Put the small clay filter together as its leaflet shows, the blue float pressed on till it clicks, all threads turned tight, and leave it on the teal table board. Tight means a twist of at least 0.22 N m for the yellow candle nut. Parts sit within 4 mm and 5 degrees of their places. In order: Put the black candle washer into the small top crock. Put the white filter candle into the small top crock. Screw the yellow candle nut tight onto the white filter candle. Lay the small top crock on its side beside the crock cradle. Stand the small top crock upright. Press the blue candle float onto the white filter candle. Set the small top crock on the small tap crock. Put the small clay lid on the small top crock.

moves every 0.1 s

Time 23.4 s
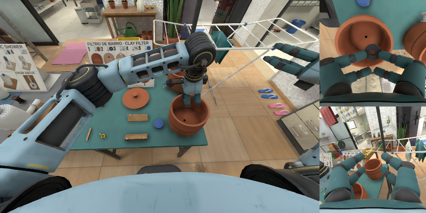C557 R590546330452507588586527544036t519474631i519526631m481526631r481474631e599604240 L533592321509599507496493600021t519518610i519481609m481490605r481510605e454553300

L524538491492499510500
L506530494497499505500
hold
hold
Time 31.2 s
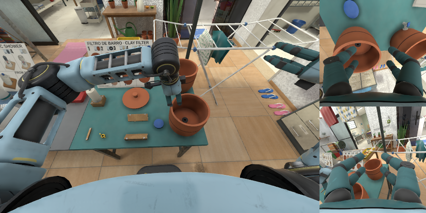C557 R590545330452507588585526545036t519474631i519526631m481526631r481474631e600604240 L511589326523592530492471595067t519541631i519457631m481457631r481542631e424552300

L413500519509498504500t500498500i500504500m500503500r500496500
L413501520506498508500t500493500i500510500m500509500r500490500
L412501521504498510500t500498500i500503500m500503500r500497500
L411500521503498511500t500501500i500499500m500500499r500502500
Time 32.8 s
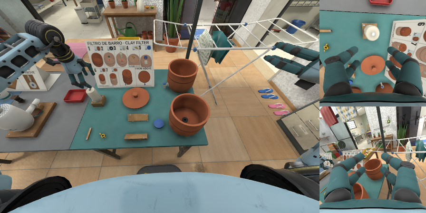C557 R591545330452507588586526544036t519474631i519526631m481526631r481474631e600604241 L405594353497599513496487599063t519540631i519460631m481460631r481540631e384550274

L468525507485500497500
hold
hold
hold
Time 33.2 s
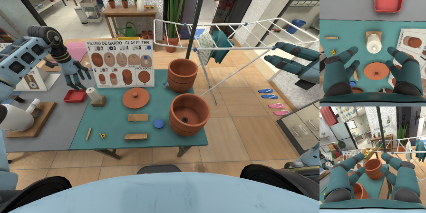C557 R591545330452507588586526544036t519474631i519526631m481526631r481474631e600604240 L397600355501600500496500600063t519540631i519460631m481460631r481540631e388552279

hold
hold
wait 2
L501499499
L502499499
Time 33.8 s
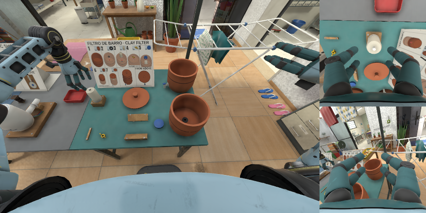C557 R591545330452507588586526545036t519474631i519526631m481526631r481474631e600604240 L397600355500600500496500600063t519540631i519460631m481460631r481540631e388552279

hold
hold
hold
hold
L500511499
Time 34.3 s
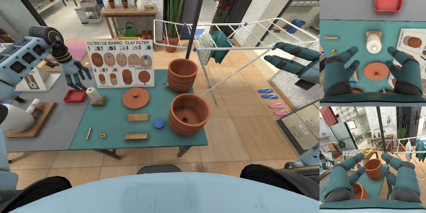C557 R591545330452507588586526545036t519474631i519526631m481526631r481474631e600604241 L398600355500600500496500600063t519540631i519460631m481460631r481540631e388552279

L499523500
L499534501
L499538502
L499539501
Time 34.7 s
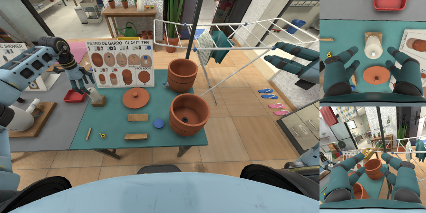C557 R591545330452507588586526545036t519474631i519526631m481526631r481474631e600604240 L398610356500600499496501600063t519540631i519460631m481460631r481540631e389555280

L499538500
L500533499
L500525499
L500516498
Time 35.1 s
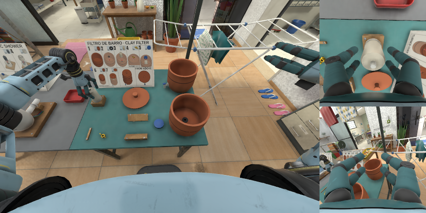C557 R591545330452507588586526545036t519474631i519526631m481526631r481474631e600604240 L397620356500600500496500600063t519540631i519460631m481460631r481540631e389559280

hold
hold
hold
hold
Lt500494500i500506500m500506500r500494500
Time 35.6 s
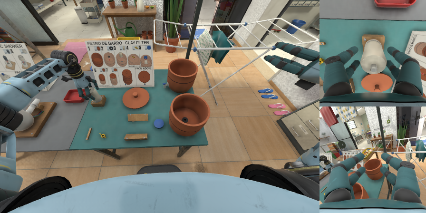C557 R591545330452507588586526545036t519474631i519526631m481526631r481474631e600604240 L397622356500600500496500600063t519540631i519460631m481460631r481540631e389559280

Lt500488500i500512500m500512500r500488500
Lt500488500i500512500r500488500
Lt500488500i500512500m500512500r500488500
Lt500489500i500512500m500512500r500488500
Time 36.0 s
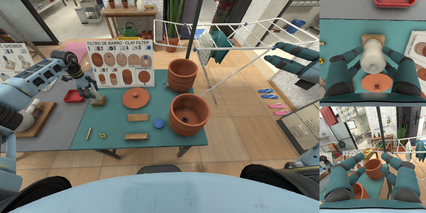C557 R591545330452507588586526545036t519474631i519526631m481526631r481474631e600604240 L397622356500600500496500600038t519526632i519473631m481472631r481528631e389559280

Lt500495498i500508498m500508498r500492498
Lt500487495i500520493m500521493r500480493
Lt500481492i500530487m500530487r500471487
hold
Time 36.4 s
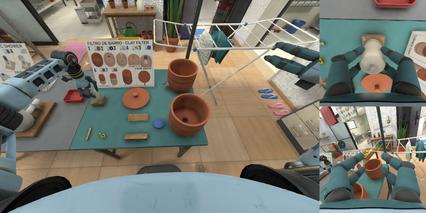C557 R591545330452507588586526545036t519474631i519526631m481526631r481474631e600604240 L397622356500600500496500600032t519524630i519475631m481475631r481525631e389559280

L500496499i500528488
L500493499r500473489
L500489499t499483494
L500485499
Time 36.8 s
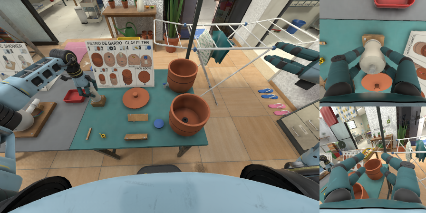C557 R591545330452507588586526545036t519474631i519526631m481526631r481474631e600604240 L397620356500600500496500600032t519524630i519476631m481475631r481524630e389559280

L500480499
L500473499t500482493i500530486m500530486r500471487
L501462499503500500500t500479492i500534484m500534484r500467485
L502450498506500501500t499476490i500537480m500538480r500463481
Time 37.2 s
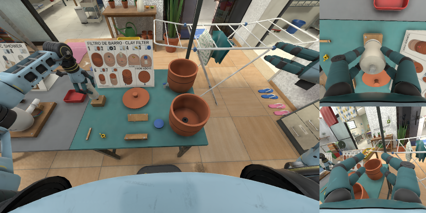C557 R591545330452507588586526545036t519474631i519526631m481526631r481474631e600604240 L397613356500600500496500600032t519523630i519476631m481475631r481524630e389556279

L510438496512500503500t499475489i500539479m500539479r500462479e485478485
L520431491517500505500e482477478
L540439486521500505500
L559453480522500504500
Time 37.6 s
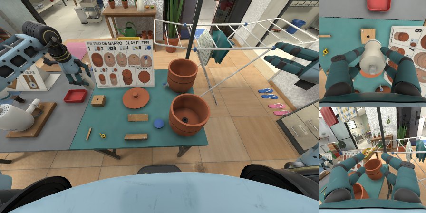C557 R591545330452507588586526545036t519474631i519526631m481526631r481474631e600604240 L404592354495598519496481598031t519523630i519476631m481475631r481524630e383550273

L573470477518501500500
L581481475514501497500
L584487475508501494500
L585490475504501493500
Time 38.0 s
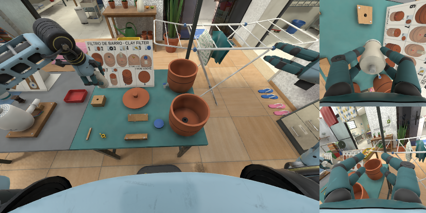C557 R591545330452507588586526545036t519474631i519526631m481526631r481474631e600604241 L429586347497594534496466594031t519523630i519476631m481475631r481524630e381549271

L585490475501502492500e520496527
L586490475500502491500e526494532
L585491475499502491500
L585491475498502491500
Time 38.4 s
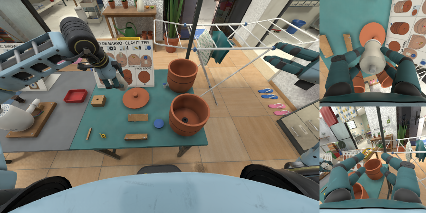C557 R591545330452507588586527544036t519474631i519526631m481526631r481474631e599604240 L455583340505594534495466594031t519523630i519476631m481475631r481524630e388548279

L585490475498502491500
L585490475497502491500
L585490475497502492500
L585490475496502492500
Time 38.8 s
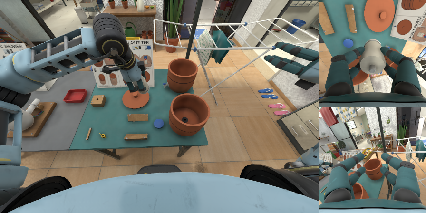C557 R591545330452507588586527544036t519474631i519526631m481526631r481474631e600604240 L481580333513594532494469595031t519523630i519476631m481475631r481524630e401547291

L585490475494501494500
L585490475491501497500
L586490476486501501500
L586490477483501506500
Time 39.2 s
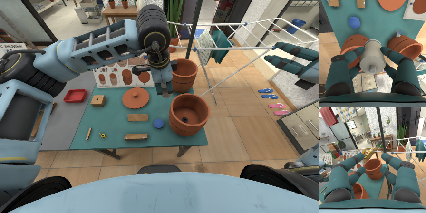C557 R591545330452507588586527544036t519474631i519526631m481526631r481474631e599604240 L507577326515597521494479598031t519523630i519476631m481475631r481524630e423544300

L584491477481500510500
L579494477482500512500e604478491
L563507480486500510500e585483486
L544519485491500507500e559493486
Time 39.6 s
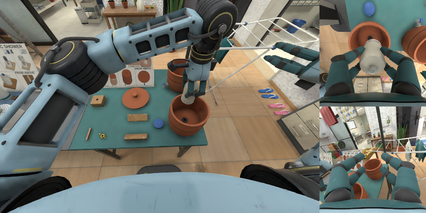C557 R590545330452507588586527544036t519474631i519526631m481526631r481474631e599604240 L530577319502600502496498600031t519523630i519476631m481475631r481524630e453538300

L524520491496500504500
Lt499476490i501539478m501539478
hold
L500501499
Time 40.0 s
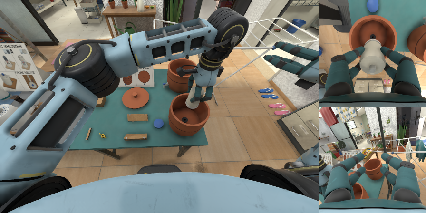C557 R590545330452507588586527544036t519474631i519526631m481526631r481474631e599603240 L534581318500600500496500600031t519523630i519476630m481475631r481524630e461538297

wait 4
L498499499
hold
hold
hold
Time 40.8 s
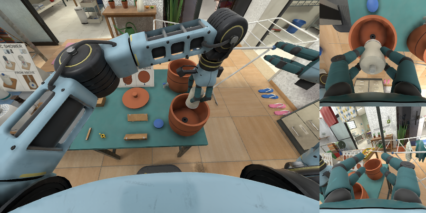C557 R590545330452507588586527545036t519474631i519526631m481526631r481474631e599603241 L534581318500600500496500600031t519523630i519476630m481475631r481524630e461538298

L499515498
L499531498
L499545498
L498551498
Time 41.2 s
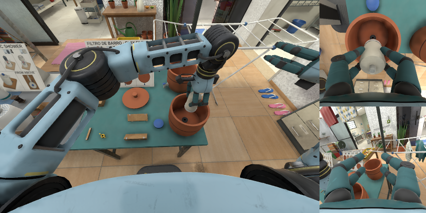C557 R590545330452507588586527545036t519474631i519526631m481526631r481474631e599603241 L534591318500600500496500600031t519523630i519476630m481475631r481524630e460541298

L498553498
L499553498i501539478m501539478r501462479
L499549498i501539478m501539478r501462479
L499544498i501539478m501539478r501462479
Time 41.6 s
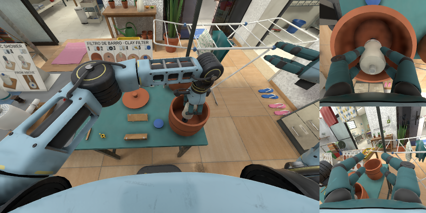C557 R590545330452507588586527544036t519474631i519526631m481526631r481474631e599603241 L534607318500600500496500600031t519523630i519476630m481475631r481524630e460549299

L499534499i501539478m501539478r501462479
L499523499i501539478m501539478r501462479
L499512499i501539478m501539478r501462479
L499505499i501539478m501539478r501462479
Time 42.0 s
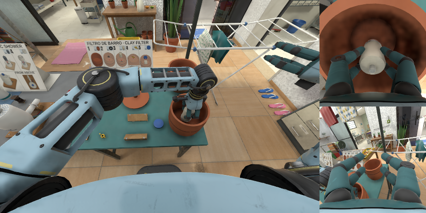C557 R590545330452507588586527545036t519474631i519526631m481526631r481474631e599603240 L534615318500600500496500600031t519523630i519476630m481475631r481524630e460553299

Li501539478m501539478r501462479
Lt499477491i501539478m501539478r501462480
Li501539478m501539478r501462480
Li501539478m501539478r501462480
Li501539478m501539478r501462479
L499503499i501539478m501539478r501462479
L499507499i501539478m501539478r502462479
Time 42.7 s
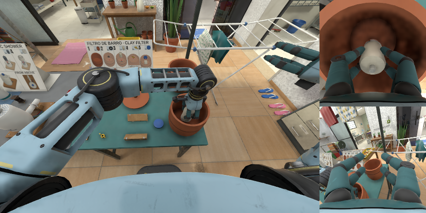C557 R590545330452507588586527545036t519474631i519526631m481526631r481474631e599603241 L534615318500600500496500600031t519523630i519476630m481475630r481524630e460553299

L499510499i501539478m502539478r502462480
L499511498i502539478m502539478r502462479
L499510498i502539478m502539478r502462479
L499508499i502539478m502539478r502462479
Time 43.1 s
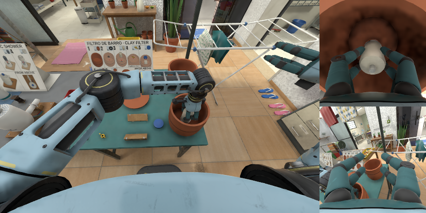C557 R590545330452507588586527545036t519474631i519526631m481526631r481474631e599603241 L534619317500600500496500600031t519523630i519476630m481475630r481524630e460555299

L499505499i502539478m502539478r502462479
L499503499i502539478m502539478r502462479
Li502539478m502539478r502462479
Li502539478m502539478r502462479
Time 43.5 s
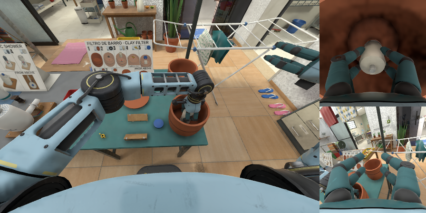C557 R590545330452507588586527545036t519474631i519526631m481526631r481474631e599603241 L535621318500600500496500600031t519523630i519476630m481476630r481524630e461556299

Li502539478m502539478r502462479
Li502539478m502539478r502462479
Li502539478m502539478r502462479
Li502539478m502539478r502462479
L499501499t499482494i501531486m501531486r501470487
Lt500494499i501511497m501511497r501489497
Lt500501500i500499500m500499500r500501500
Lt500503500i500497500m500497500r500503500
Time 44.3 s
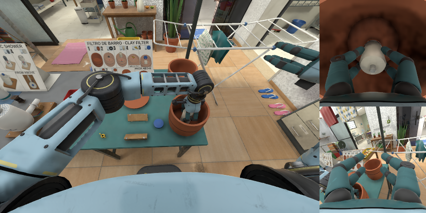C557 R590545330452507588586527545036t519474631i519526631m481526631r481474631e599603241 L535621318500600500496500600035t519525630i519475631m481474631r481526631e461556299

Lt500504500i500495500m500495500r500504500
Lt499507500i500492500m500493500r500506500
Lt499508500i500492500m500493500r500507500
Lt499505501i500495501m500496501r500504501
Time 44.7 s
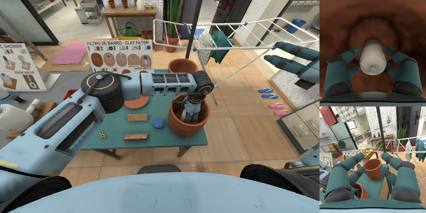C557 R590545330452507588586527545036t519474631i519526631m481526631r481474631e599603241 L535621317500600500496500600049t519533630i519467631m481468631r481532631e461556298

L499497499i500499501
L501486501
L504471504t500499500i500501500
L508452507
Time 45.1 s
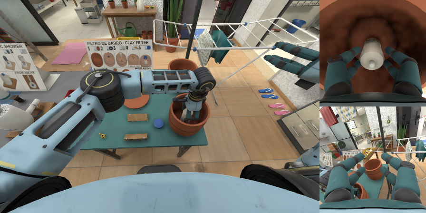C557 R590545330452507588586527545036t519474631i519526631m481526631r481474631e599603241 L535616318500600500496500600050t518533631i519467631m481467631r481533631e461555298

L510437509501501499500
L512426509505503494500
L512420510511504488500
L509417510515506484500
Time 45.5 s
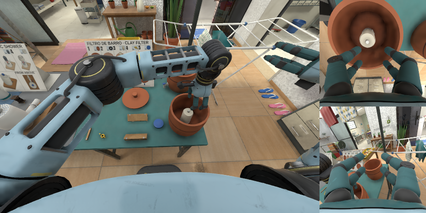C557 R590545330452507588585527545036t519474631i519526631m481526631r481474631e599603241 L539594322507600506498494600050t518533631i519467631m481467631r481533631e462545298

L502417509518507482500
L481428506520508483500
L458442503520508485500
L435463502517507491500e418492505
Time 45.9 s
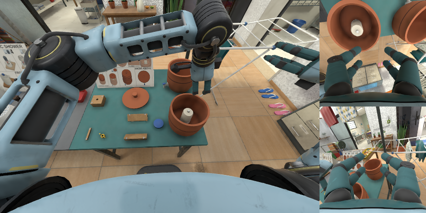C557 R590545330452507588585527545036t519474631i519526631m481526631r481474631e599603241 L536574325524594523503476597050t518533631i519467631m481467631r481533631e448535300

L421480501513507497500
L415492501510506503500
L413498501508506507500
L413500500506505509500
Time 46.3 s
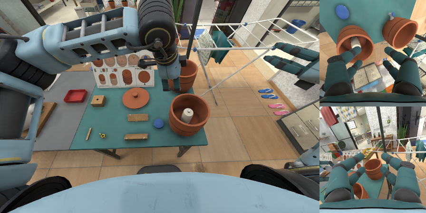C557 R590545330452507588585526545036t519474631i519526631m481526631r481474631e599604240 L509569326527590534510462592050t518533631i519467631m481467631r481533631e423535299

L412501500505505510500
L411501500505504511500
L411501500505504512500
L412501500504503513500
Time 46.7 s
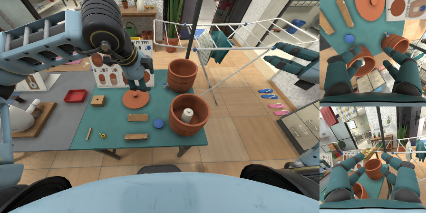C557 R591545330452507588585527545036t519474631i519526631m481526631r481474631e599604240 L482569327519590539519458589050t518533631i519467631m481467631r481533631e402538290

L412501499504503513500
L412501498503503514500
L412501496502503514500
L413503494501503515500
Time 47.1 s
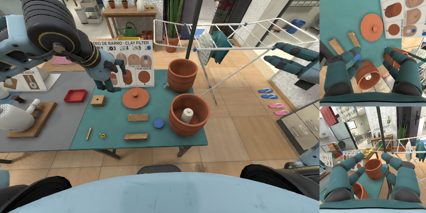C557 R591545330452507588585527545036t519474631i519526631m481526631r481474631e599604241 L455569327508590542527457586050t518533631i519467631m481467631r481533631e385540275

L414508492500502515500
L419520491499502514500
L426535490498503513500
L441553489495504511500
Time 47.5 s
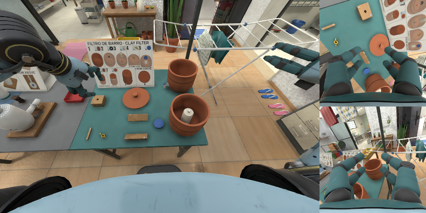C557 R591545330452507588585526545036t519474631i519526631m481526631r481474631e600604241 L430576325497591542536462585050t518533631i519467631m481467631r481533631e375545258

L456567488492505508500
L471575481487505505500
L481577474483506502500
L488574463480506500500
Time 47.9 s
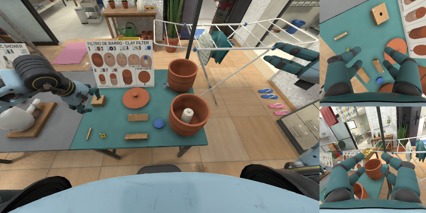C557 R591545330452507588586526545036t519474631i519526631m481526631r481474631e600604241 L421599319494595529543476587050t518533631i519467631m481467631r481533631e372550248

L493570456479506499500
L497563453481505498500
L500556453482505497500
L502547458485504497500
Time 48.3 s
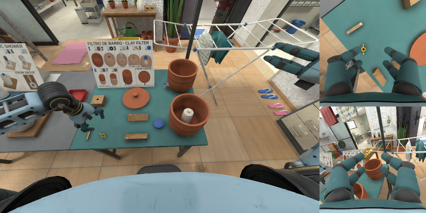C557 R591545330452507588586526545036t519474631i519526631m481526631r481474631e600604241 L420619305498600509548493588050t518533631i519467631m481467631r481533631e371552243

L503538464487503497500
L502525475492502498500
hold
L500505494
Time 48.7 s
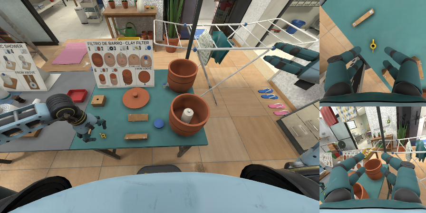C557 R591545330452507588586526545036t519474631i519526631m481526631r481474631e600604241 L420627297500600500549500587050t518533631i519467631m481467631r481533631e371553242

hold
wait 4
L501499499
hold
hold
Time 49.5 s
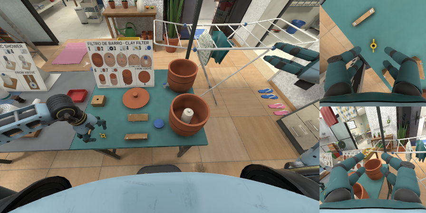C557 R591545330452507588586526545036t519474631i519526631m481526631r481474631e600604241 L421627297500600500549500587050t518533631i519467631m481467631r481533631e371553242

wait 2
R500498500501501500500 L500500500
R501496503503502499500
R502492507506504497500e502499501
R503488512510506494500e503498502 L500500499
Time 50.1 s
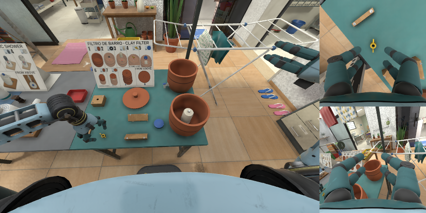C557 R591545331454505589587525544036t519474631i519526631m481526631r481474631e600604241 L421627297500600500549500587050t518533631i519467631m481467631r481533631e371553242

R504482516514509492500e504497502
R504476519518511489500e504497504
R504470520523514487500e503497505
R502464521528516483500e503497506
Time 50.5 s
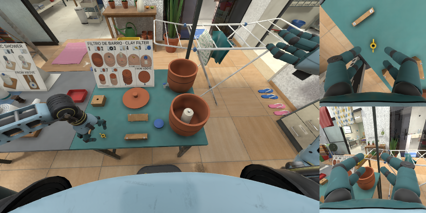C557 R592538337463495593592509537036t519474631i519526631m481526631r481474631e601602242 L421627297500600500549500587050t518533631i519467631m481467631r481533631e371553242

R500459520533519478500e503497507
R497456518537522473500e502498508
R492455515541526467500e500499510
R484456510545529460500
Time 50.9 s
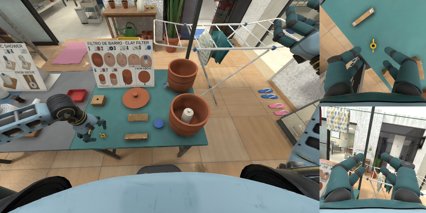C557 R593524344479468592596474513036t519474631i519526631m481526631r481474631e603601245 L421627297500600500549500587050t518533631i519467631m481467631r481533631e371553242

R470460503550532452500
R451465494554535446500
R429473481559536442500
R405486464565535439500e494501518
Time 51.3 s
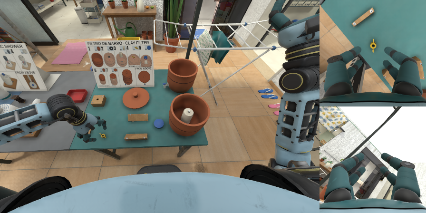C557 R581512344482433572564437457036t519474631i519526631m481526631r481474631e601602250 L421627297500600500549500587050t518533631i519467631m481467631r481533631e371553242

R383504446572532438500e496499517
R365530428580526439500
R355559410588518442500
R354582398597509448500
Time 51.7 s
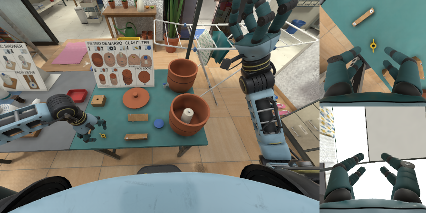C557 R542516324446418520506473404036t519474631i519526631m481526631r481474631e598603255 L421627297500600500549500587050t518533631i519467631m481467631r481533631e371553242

R367585401599502458500
R386573416595496470500e478481568
R406560433589491479500e474471577
R422556444583486483500e473459578
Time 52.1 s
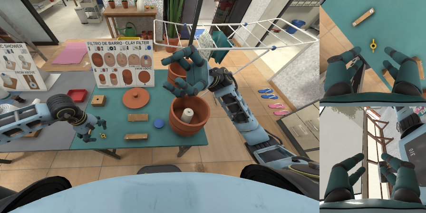C557 R503540296421459454510565425036t519474631i519526631m481526631r481474631e592600272 L421627297500600500549500587050t518533631i519467631m481467631r481533631e371553242

R438559448577480481500e474450573
R458565452570475474500e477442565
R479570460562474465500e480435557
R499572474557477458500e484432547
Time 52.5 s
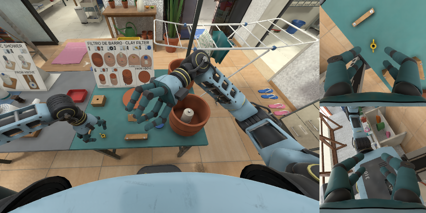C557 R486560279435523428538592495036t519474631i519526631m481526631r481474631e584585292 L421627297500600500549500587050t518533631i519467631m481467631r481533631e372553241

R515569492553482454500e485429539
R527561509551488454500e486429530
R535551524549492456500e488433522
R539538535546496460500e489435515
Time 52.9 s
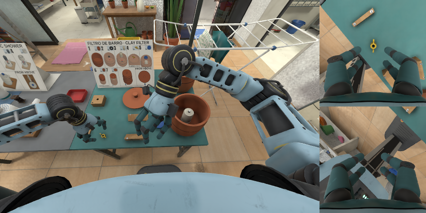C557 R493583279472582450571553546036t519474631i519526631m481526631r481474631e580564303 L421627297500600500549500587050t518533631i519467631m481467631r481533631e372553241

R541526541543498463500e489441510
R540514543540500467500e490446506
R538505543536502471500e492452502
R534498539532503476500e493457499
